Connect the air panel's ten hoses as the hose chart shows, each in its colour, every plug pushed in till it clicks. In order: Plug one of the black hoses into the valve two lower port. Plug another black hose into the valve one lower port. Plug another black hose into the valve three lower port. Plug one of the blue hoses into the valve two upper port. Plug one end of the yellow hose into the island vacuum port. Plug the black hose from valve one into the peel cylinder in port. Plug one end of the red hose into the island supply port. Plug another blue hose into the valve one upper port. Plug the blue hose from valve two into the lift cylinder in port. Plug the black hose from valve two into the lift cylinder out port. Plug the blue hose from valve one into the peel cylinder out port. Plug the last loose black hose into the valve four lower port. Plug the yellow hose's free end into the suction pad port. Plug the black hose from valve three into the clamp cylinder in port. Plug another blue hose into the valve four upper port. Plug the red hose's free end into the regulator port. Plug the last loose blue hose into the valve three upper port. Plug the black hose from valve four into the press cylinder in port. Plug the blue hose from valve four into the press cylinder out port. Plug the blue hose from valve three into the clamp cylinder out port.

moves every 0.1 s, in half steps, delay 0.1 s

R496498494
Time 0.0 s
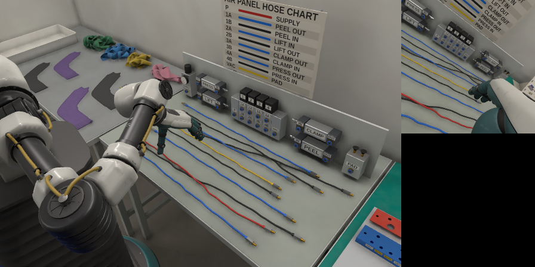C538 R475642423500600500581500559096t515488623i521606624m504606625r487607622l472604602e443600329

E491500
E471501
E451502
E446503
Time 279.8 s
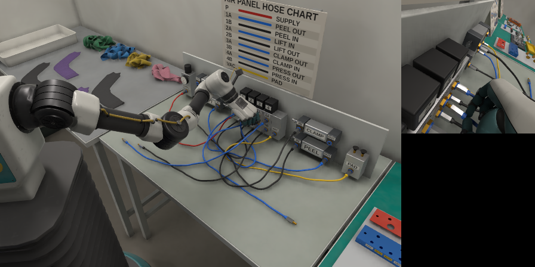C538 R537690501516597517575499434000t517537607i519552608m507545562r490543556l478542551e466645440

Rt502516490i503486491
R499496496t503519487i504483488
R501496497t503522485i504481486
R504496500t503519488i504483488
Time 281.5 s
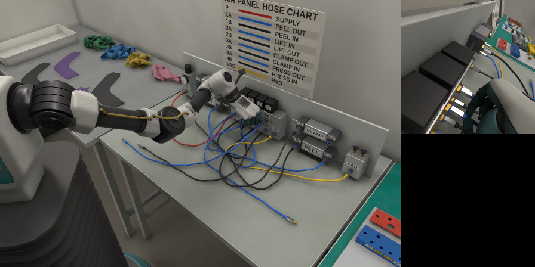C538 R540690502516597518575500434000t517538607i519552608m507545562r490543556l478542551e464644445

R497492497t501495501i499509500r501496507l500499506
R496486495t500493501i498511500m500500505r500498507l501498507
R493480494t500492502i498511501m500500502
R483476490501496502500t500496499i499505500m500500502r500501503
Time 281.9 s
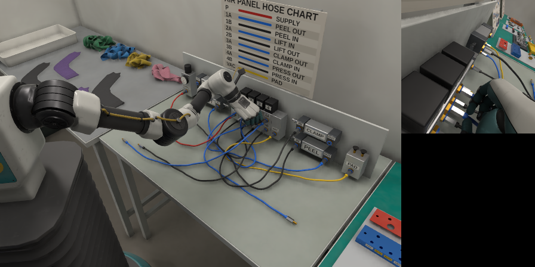C538 R540689503516597518575500434002t518534607i518559607m506543569r490540563l478540557e465645443

R470474488501492502500t500499499i500501500m500500502r500500502l500500501
R451470490500482500500t500501499i500498500m500500504
R433474494500474500500m500500502
R421482501498468501500t500501500m500500502
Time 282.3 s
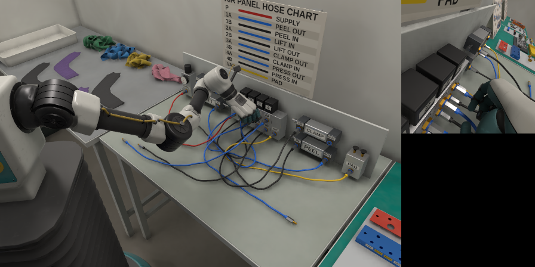C538 R535685502515597519579500438008t517530607i518564608m506543572r490540566l479539559e470644434

R417492507499464503500m500501502
R416496510499460503500
R414498511501460502500
R414498511501460502500
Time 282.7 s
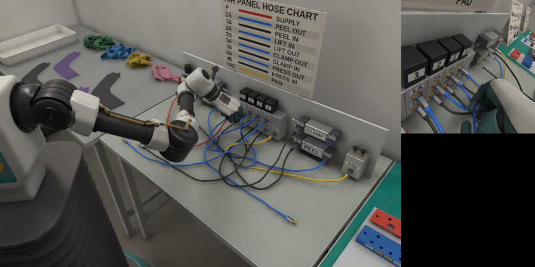C538 R518683503510597521592500460007t518531607i518563608m506544574r490540566l478539559e474642422

R415498513499460503500
R416498512498460501500
R416502512500460500500
R415508513501460502500
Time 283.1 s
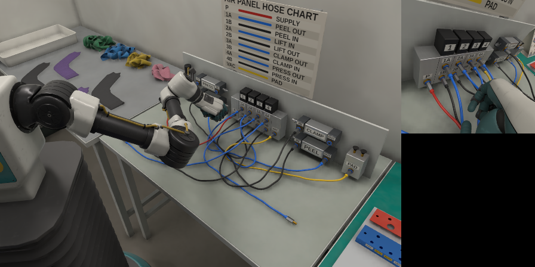C538 R501684506503597522599500487007t518531607i518563608m506544574r490540566l478539559e474643416

R416512512501460502500
R416516512500460500500
R418518511500462500500
R433516510500468500500
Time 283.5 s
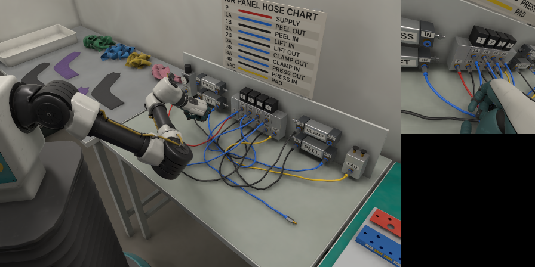C538 R483687509497597522599500516007t518531607i518563608m506544574r490540566l478539559e468652413

R449512507500476500500
R474504504
R489500500501496502500
hold
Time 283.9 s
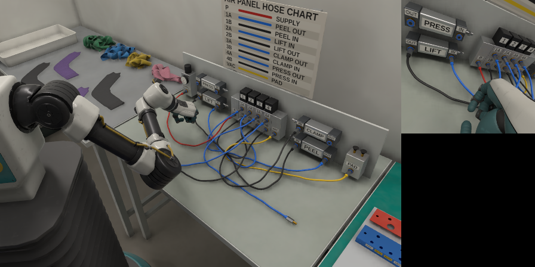C538 R472690511493598521595500532007t518531607i518563608m506544574r490540566l478539559e460660413

hold
hold
B498503500
B491510500
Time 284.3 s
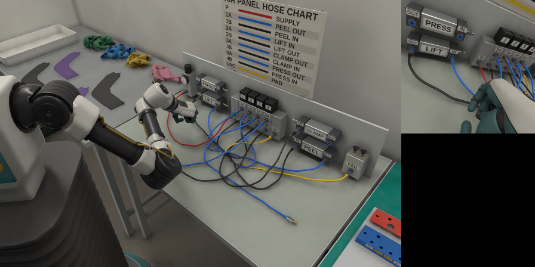C538 R472690511492597521595501533007t518531607i518563608m506544574r490540566l478539559e460660413

B482521499
B474530499
B470535499
R498492490 B469536499
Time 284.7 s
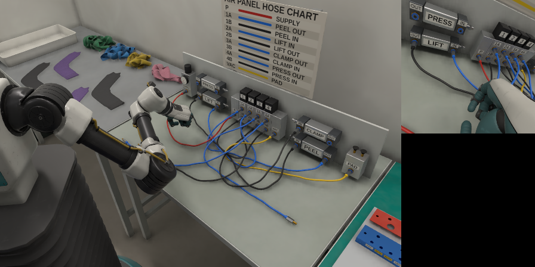C538 R465690505492598520595501532007t518531607i518563608m506544574r490540566l478539559e454659404

B471533499
B475528501
B484518500
hold
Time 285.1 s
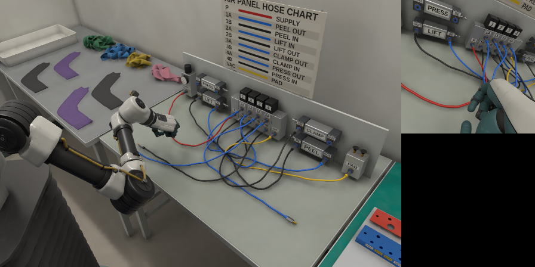C538 R453689489492597521595501532007t518531607i518563608m506544574r490540566l478539559e439660391

hold
hold
hold
hold
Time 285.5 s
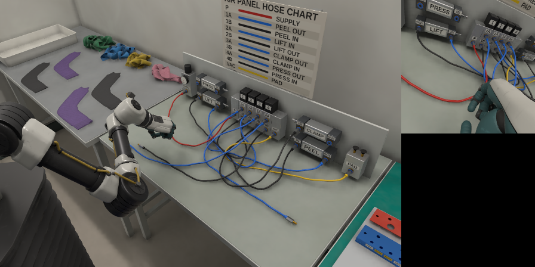C538 R451690489492598521595501532007t518531607i518563608m506544574r490540566l478539559e437660390

hold
hold
hold
hold
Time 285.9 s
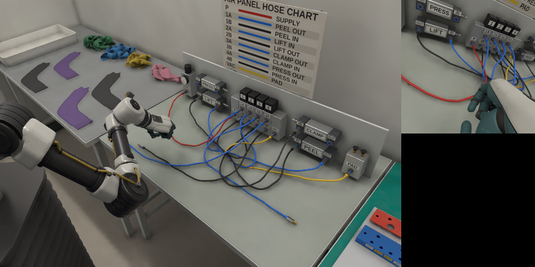C538 R451689488492597521595500532007t518531607i518563608m506544574r490540566l478539559e437660390

hold
R495500498
R483506500500494500500
R465516504500486500500
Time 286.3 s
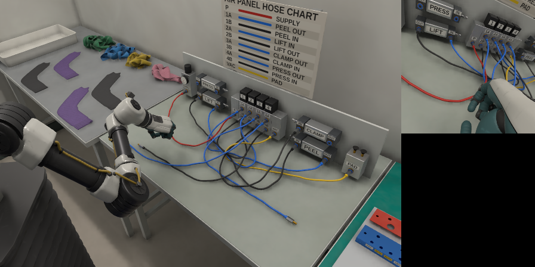C538 R451689489492597521595501532007t518531607i518563608m506544574r490540566l478539559e437661390

R445528509499476498500
R430536513499468498500
R425542513499466498500
R429544512500468500500
